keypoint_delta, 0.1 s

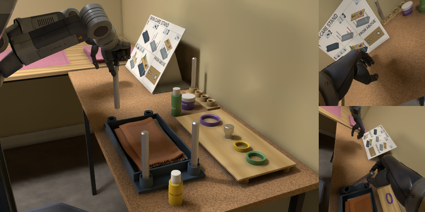R -143 318 982, 6 98 21, 19 -21 96, 5, tips 15 33 125, 15 61 125, 7 45 62, -10 42 56, -22 42 51. L -243 409 1329, 0 100 0, -93 0 -36, 34, tips 15 -22 125, 21 -71 125, 4 -72 125, -13 -72 122, -28 -74 109. Base. Camera 521, 0 41 91, 100 1 0

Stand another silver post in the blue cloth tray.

R485510484499498504495501495t502516495i502485495m500499501r500500500l500500500 L500500500504500502496500498t500500500i500500501m500499501r500500500l500500500 B500500500
